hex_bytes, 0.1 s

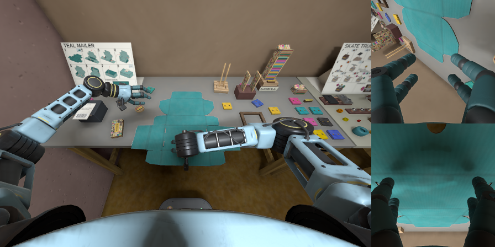R 3 546 255, 0 91 40, -100 0 0, 112, tips 18 -66 131, 19 66 131, -19 66 131, -19 -66 131. L -214 451 493, 72 59 36, -67 72 16, 51, tips 19 34 131, 19 -33 131, -19 -33 131, -19 33 131. Base. Head 0 54. Camera 1406, 0 81 58, 100 0 0

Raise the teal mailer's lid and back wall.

81080783480780280D0008008008008008008008008008008008008007D880F81882D7D97E38BD800800800800800800800800800800800800800800800800800
